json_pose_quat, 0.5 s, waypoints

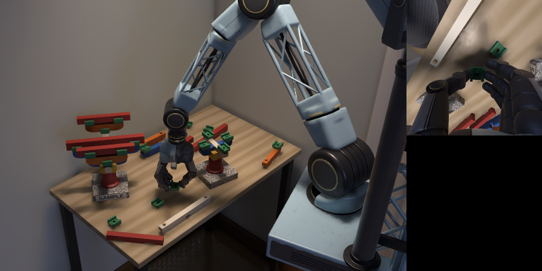R 599 -51 75, 1 0 -100, 94 33 0, 27, tips 0 -19 177, 30 32 178, 0 31 179, -30 32 178. Camera -102 1186 1226, 36 -74 -56, -89 -45 1
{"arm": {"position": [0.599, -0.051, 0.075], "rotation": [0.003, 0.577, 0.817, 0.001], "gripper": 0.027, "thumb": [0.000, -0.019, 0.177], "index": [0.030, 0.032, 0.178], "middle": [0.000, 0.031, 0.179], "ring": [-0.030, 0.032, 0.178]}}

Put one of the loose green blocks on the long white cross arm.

{"arm": {"position": [0.536, -0.074, 0.094], "rotation": [0.001, 0.287, 0.958, 0.002], "gripper": 0.013, "thumb": [0.000, -0.007, 0.173], "middle": [0.000, 0.014, 0.174], "ring": [-0.030, 0.031, 0.178]}}
